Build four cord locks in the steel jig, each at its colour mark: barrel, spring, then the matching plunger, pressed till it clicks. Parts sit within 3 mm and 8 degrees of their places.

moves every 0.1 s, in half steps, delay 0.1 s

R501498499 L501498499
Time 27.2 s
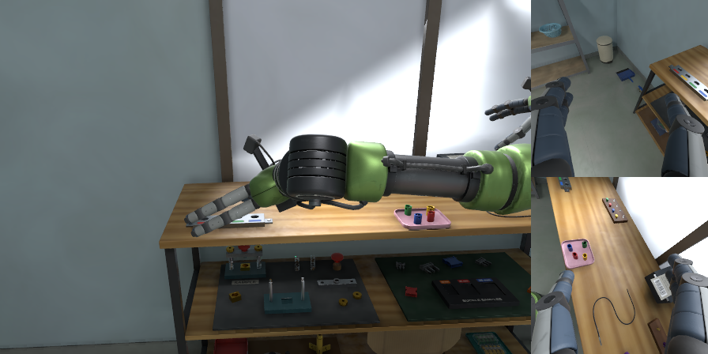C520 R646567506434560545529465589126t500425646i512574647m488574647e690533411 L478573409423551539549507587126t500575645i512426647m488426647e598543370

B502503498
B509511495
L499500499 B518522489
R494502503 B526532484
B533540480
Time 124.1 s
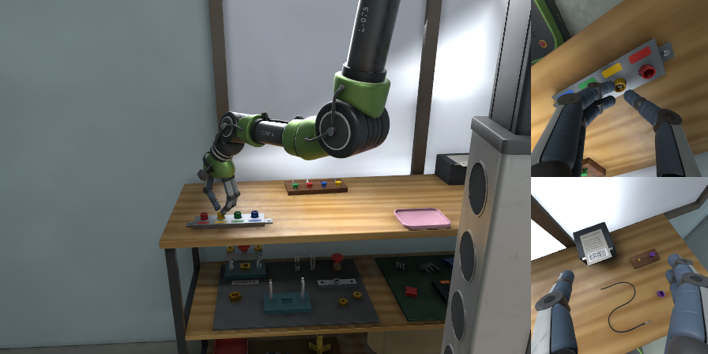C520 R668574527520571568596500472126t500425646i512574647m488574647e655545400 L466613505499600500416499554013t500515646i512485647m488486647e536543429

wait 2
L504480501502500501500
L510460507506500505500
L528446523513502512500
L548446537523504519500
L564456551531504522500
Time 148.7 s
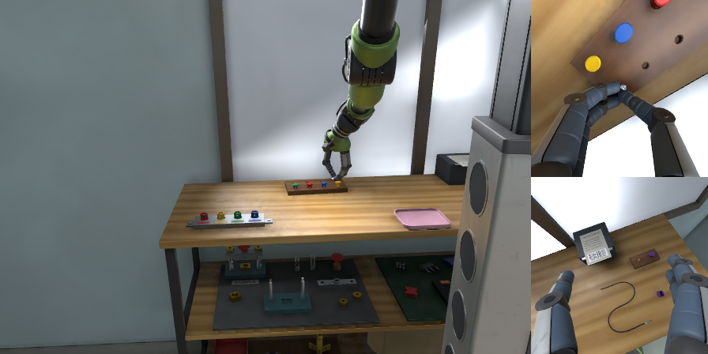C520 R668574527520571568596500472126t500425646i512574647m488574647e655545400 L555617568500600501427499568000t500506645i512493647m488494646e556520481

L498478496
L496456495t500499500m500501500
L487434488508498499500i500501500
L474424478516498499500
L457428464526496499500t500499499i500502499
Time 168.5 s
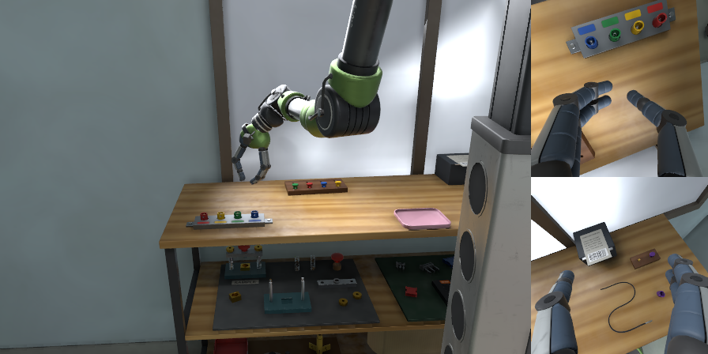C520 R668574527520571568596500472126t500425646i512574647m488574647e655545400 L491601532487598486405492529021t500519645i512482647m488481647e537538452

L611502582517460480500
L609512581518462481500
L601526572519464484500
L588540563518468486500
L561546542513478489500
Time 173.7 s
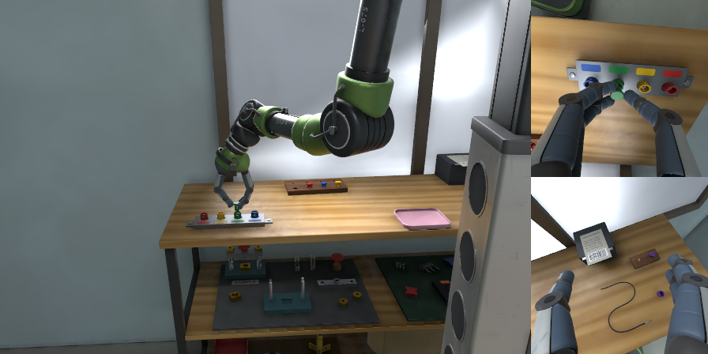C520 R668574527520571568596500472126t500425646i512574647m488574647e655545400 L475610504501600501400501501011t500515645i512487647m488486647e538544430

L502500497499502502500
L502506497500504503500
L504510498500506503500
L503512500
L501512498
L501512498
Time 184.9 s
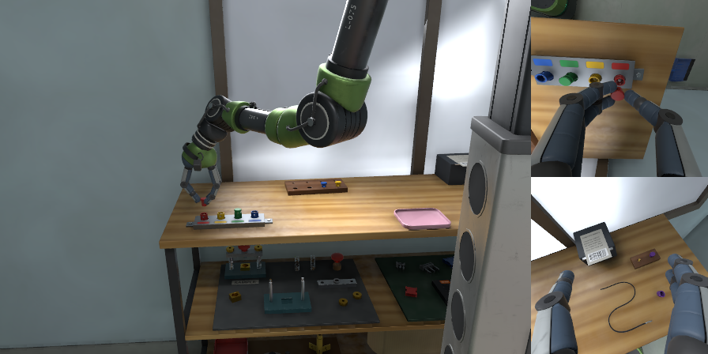C520 R668574527520571568596500472126t500425646i512574647m488574647e655545400 L453609503501600499400501502011t500515646i512488647m488487647e527540439

hold
hold
hold
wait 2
L501502498502498501500
L502508497502496501500
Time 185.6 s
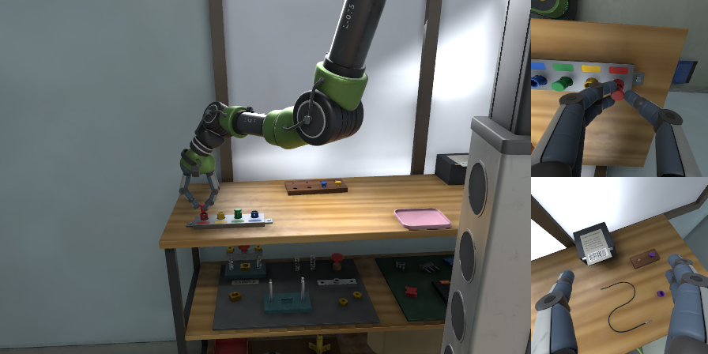C520 R668574527520571568596500472126t500425646i512574647m488574647e655545400 L453610503500600499400500502011t500515646i512488647m488487647e526540439

L504512498503496502500
L504512498
L501512498
L501512498
L501512498
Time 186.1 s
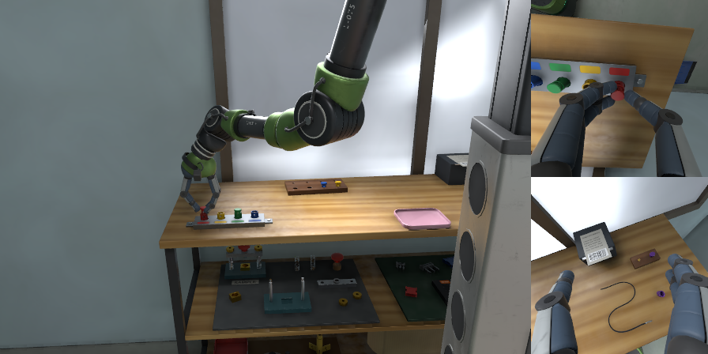C520 R668574527520571568596500472126t500425646i512574647m488574647e655545400 L453613503499600500400499500011t500515646i512488647m488487647e527540439

L501510498
hold
hold
hold
hold
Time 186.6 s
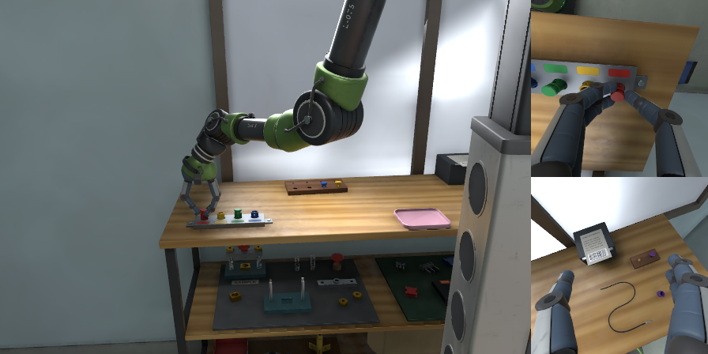C520 R668574527520571568596500472126t500425646i512574647m488574647e655545400 L453615503499600500400499500011t500515645i512488647m488487647e526540439

hold
Lt500499500i500501500m500501500
Lt500501500i500499500m500499500
Lt500503500i500497500m500497500
Lt500504500i500496500m500496500
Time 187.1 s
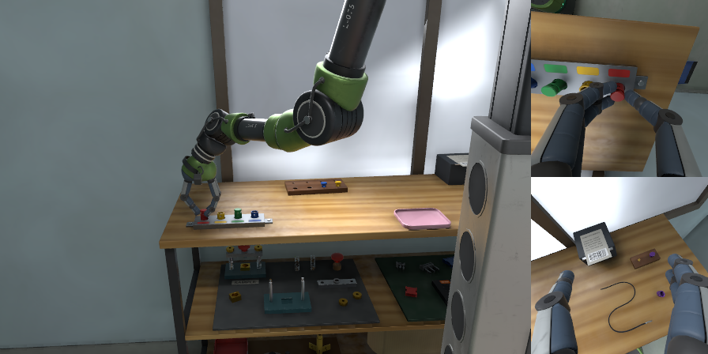C520 R668574527520571568596500472126t500425646i512574647m488574647e655545400 L453615503499600500400499500013t500516646i512487647m488486647e526540439

hold
Lt500501500i500497500
hold
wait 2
L504482498
L508470499
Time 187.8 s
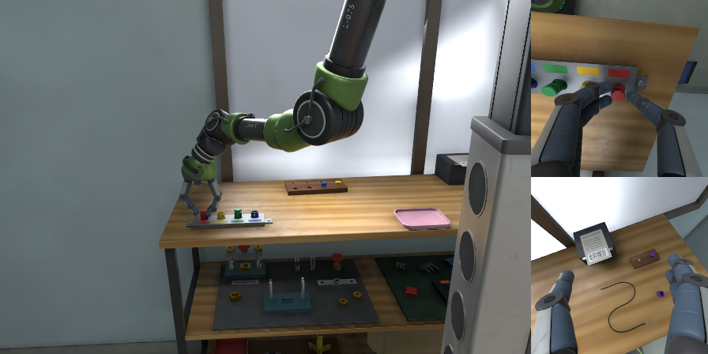C520 R668574527520571568596500472126t500425646i512574647m488574647e655545400 L453615503499600500400499500019t500519646i512483647m488483647e526540439

L521468498m500501500
L535478496500500497500
L532498496
L522514496
L508522499
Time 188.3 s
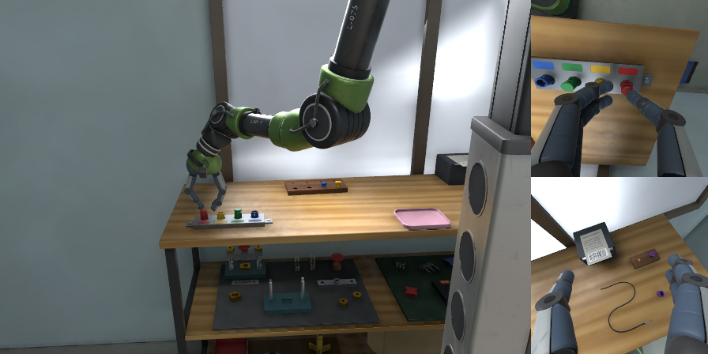C520 R668574527520571568596500472126t500425646i512574647m488574647e655545400 L458611503500600500400500500019t500519646i512483647m488483647e529541437

L504526498
L505532496
L506536495
L508536496
hold
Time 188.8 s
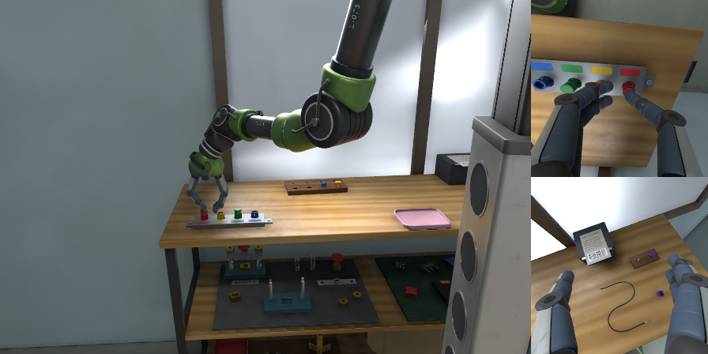C520 R669574526520570568596500472126t500425646i512574647m488574647e655545400 L457612503498600501400498500016t500516644i512483647m488483647e529541437

L508522496t500504503
L508514496t500504504
L505504496t500504504
L504496498t500504504
L502488497
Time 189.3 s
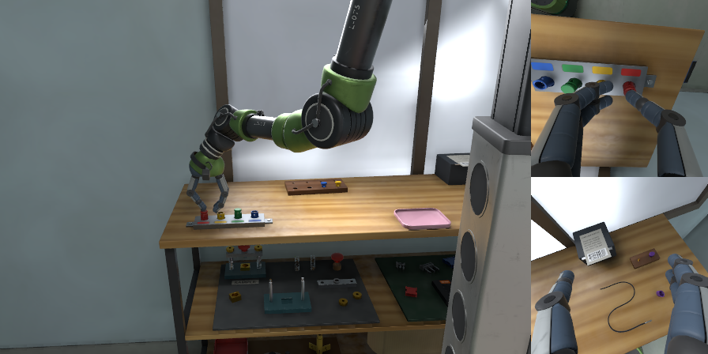C520 R668575527520571568596500472126t500425646i512574647m488574647e655545400 L458611503499600500400499500018t500518646i512483647m488483647e530541437

L502482497
Lt500501500
L500488497t500499499
Lt500498498
L501496498t500498498
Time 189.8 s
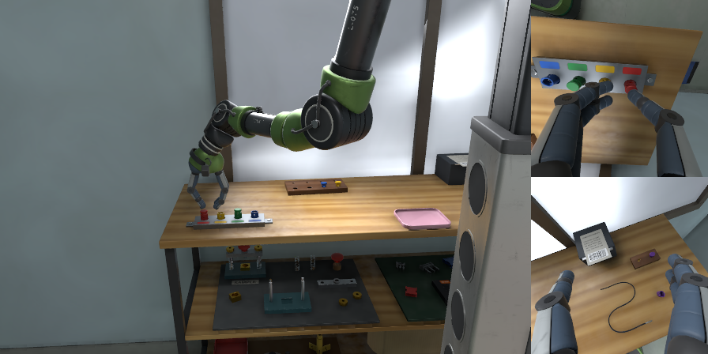C520 R668574527520571568596500472126t500425646i512574647m488574647e655545400 L458609503501600500400501500019t500520647i512483647m488483647e530541437

hold
hold
L506480502503500502500
L514462505505500506500
L534452515513500512500
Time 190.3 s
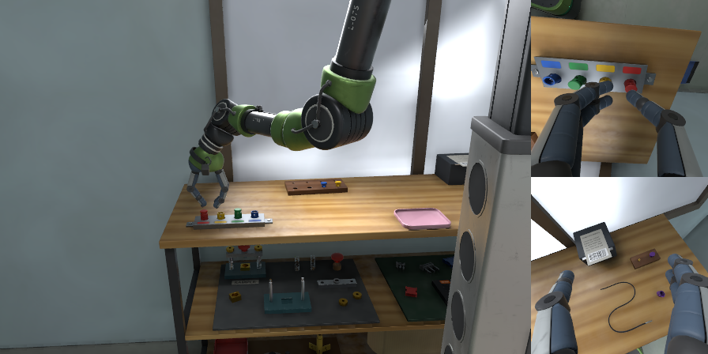C520 R668574527520571568596500472126t500425646i512574647m488574647e655545400 L459607504499600502400499500018t500518645i512483647m488483647e531542436

L556454525522498518500
L575464537531498522500
L584472544537498524500
L593484549541500522500
L599490554543502519500
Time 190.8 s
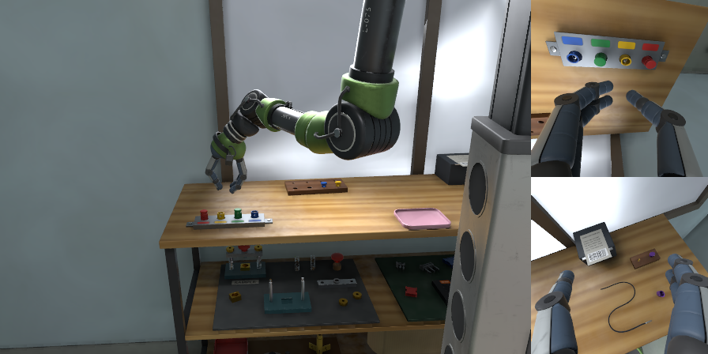C520 R668574527520571568596500472126t500425646i512574647m488574647e655545400 L475599513483595525402483497018t500518645i512483647m488483647e541544425

L607496560542502510500
L613500562538502505500
L614500565530502497500
L614500567521504491500
L613500569510504483500
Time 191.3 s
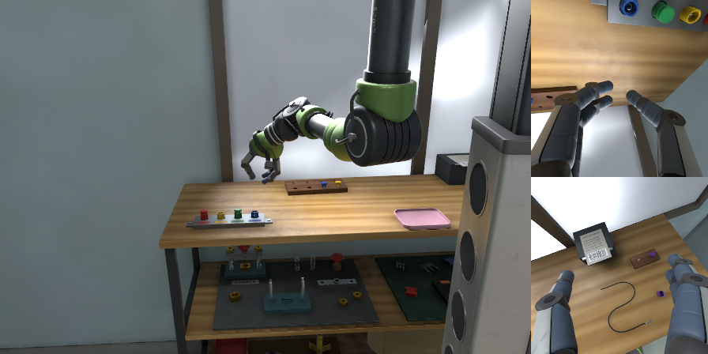C520 R668574527520571568596500472126t500425646i512574647m488574647e655545400 L496599526481587545402482494018t500518645i512483647m488483647e545545418

L613498569500504480500
L613498569485504477500
L610498570475504477500
L607500567465502477500
L599504564461500479500
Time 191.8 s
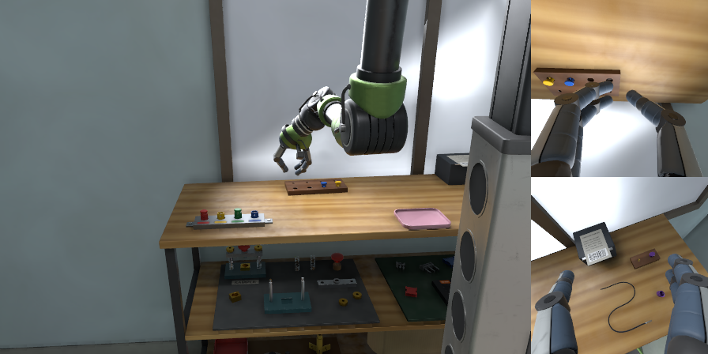C520 R668574527520571568596500472126t500425646i512574647m488574647e655545400 L523599542497594534400498497018t500518645i512483647m488483647e545543435

L593510559456500483500
L585518556455500487500
L575532549458500490500
L564546541463500493500
L543550526475500497500
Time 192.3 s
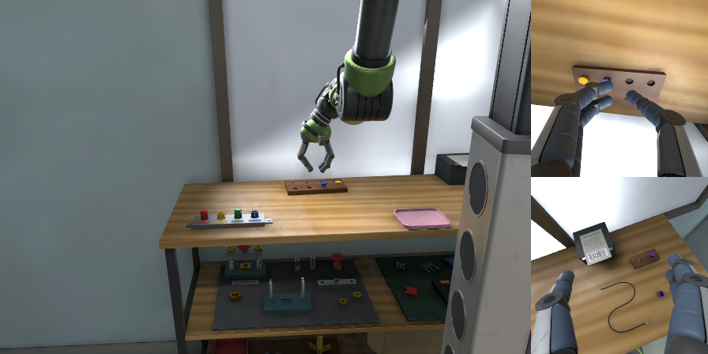C520 R668574527520571568596500472126t500425646i512574647m488574647e655545400 L539606553505600504400505496018t500518645i512483647m488483647e548532464

L525546510487500498500
L508530499
L501514496
hold
hold
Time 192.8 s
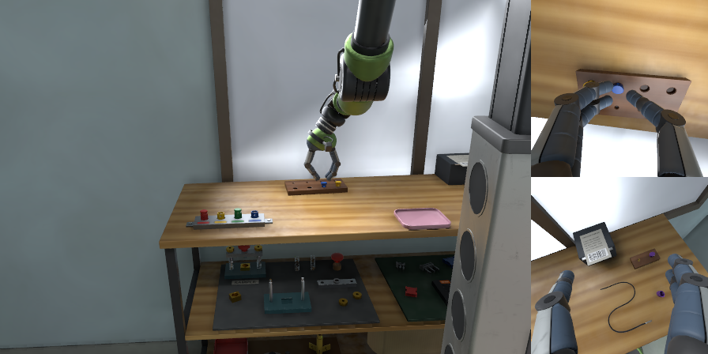C520 R668574526520571568596500472126t500425646i512574647m488574647e655545400 L541611554505600500400505496018t500518645i512483647m488483647e550527472

hold
hold
L500510500t500501500i500499500m500498500
L502520501
L502526501t500501500
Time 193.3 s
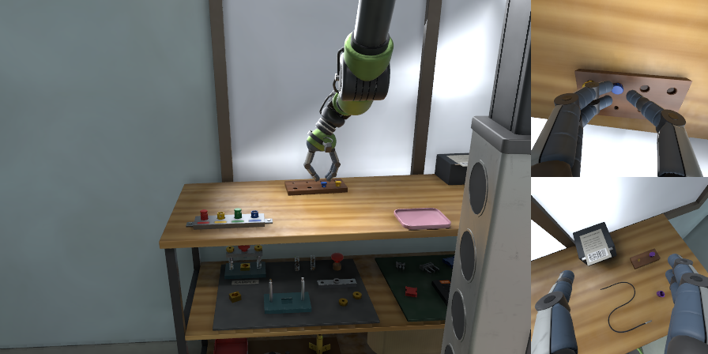C520 R668574527520571568596500472126t500425646i512574647m488574647e655545400 L541614554505600500400505496020t500519646i512482647m488482647e550526473

L501524498
hold
L500506497
L500500497500500500500
hold
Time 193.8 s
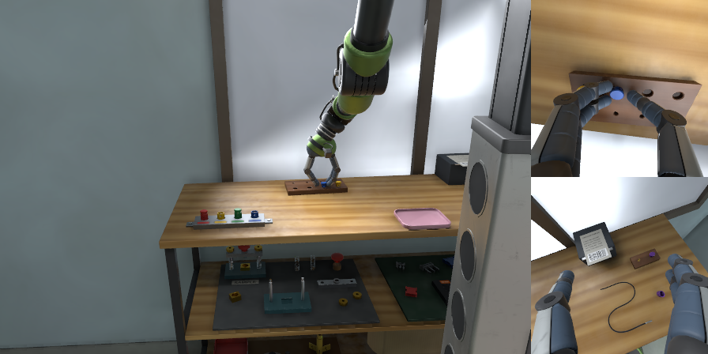C520 R668574527520571568596500472126t500425646i512574647m488574647e655545400 L541617554505600500400505496021t500519646i512482647m488482647e550524476

hold
Lt500496500i500505500m500505500
Lt500495500i500506500m500506500
Lt500495500i500506500m500506500
Lt500495500i500506499m500506499
Lt500499500i500502499m500502499
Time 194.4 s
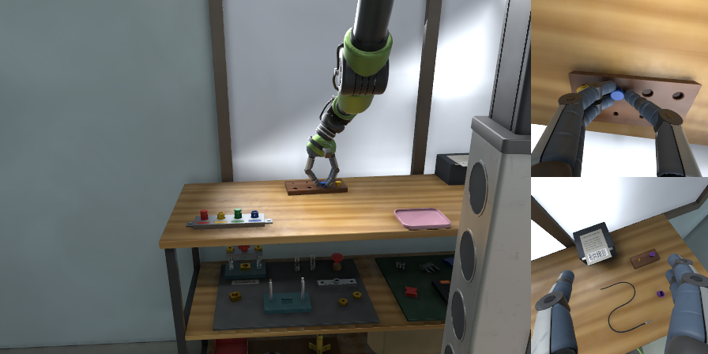C520 R668574527520571568596500472126t500425646i512574647m488574647e655545400 L541616554505600500400505496011t500515646i512487647m488487647e550524476

Lt500498499i500503499m500502499
Li500502499
Lt500497498
hold
hold
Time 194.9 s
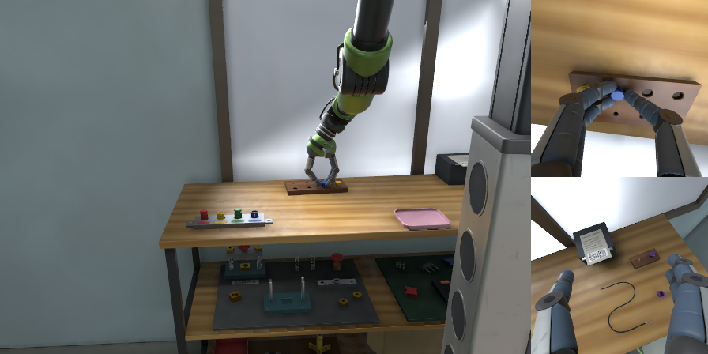C520 R668574527520571568596500472126t500425646i512574647m488574647e655545400 L541617554505600500400505496011t500515645i512487647m488487647e550524476

hold
L500478497
L498458496502500501500
L488432486509500501500
L474420471519500501500
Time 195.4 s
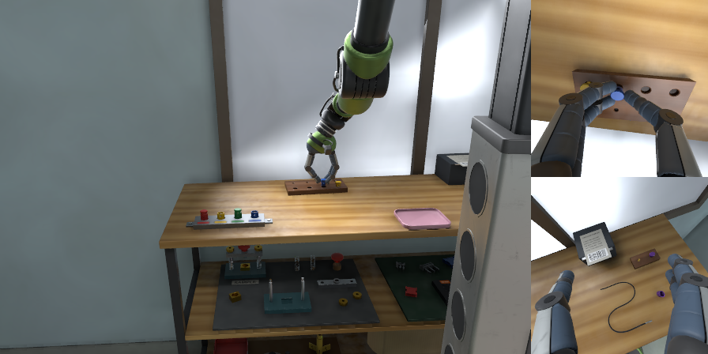C520 R668575527520571568596500472126t500425646i512574647m488574647e655545400 L541611554505600502400505496010t500515645i512487647m488487647e550528471

L456428451529502504500
L441446435538502505500
L427466420543502509500
L417478413543500512500
L411488408538500515500
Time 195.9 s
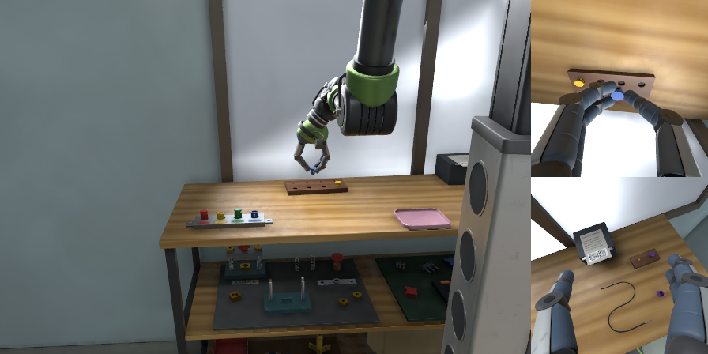C520 R668574526520571568596500472126t500425646i512574647m488574647e655545400 L526600540500595530400501498010t500515645i512487647m488487647e546542440

L406494405529500518500
L403496403513500517500
L401498404498500513500
L402500407483500507500
L402504410472500502500
